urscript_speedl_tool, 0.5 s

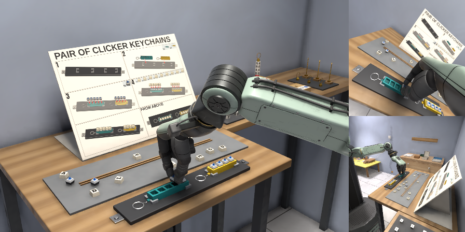R 0 434 732, -1 100 3, -54 -3 84, 0, tips 20 44 148, 22 70 150, 8 53 78, -13 50 69. Base. Camera 486, 0 38 93, 100 0 0

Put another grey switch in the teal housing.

speedl(in_tool([-0.001, -0.004, 0.011, -0.03, -0.09, 0.08]), a=5)
rq_move(255)
set_thumb([0.000, 0.000, 0.000])
set_index([0.000, 0.000, 0.000])
set_middle([0.000, 0.000, 0.000])
set_ring([0.000, 0.000, 0.000])
set_base([0.000, 0.000, 0.000])
